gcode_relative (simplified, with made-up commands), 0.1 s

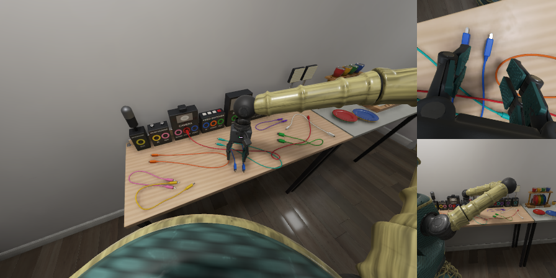R 533 -90 907, -17 1 -98, 8 100 0, 56. Base. Head 5 46. Camera 131 6 1415, 70 6 -72, 8 -100 0

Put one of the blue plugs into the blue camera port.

G91 G1 X0.2 Y0.8 Z-2.9 A0.1 B0.2 C0.4 S56.1
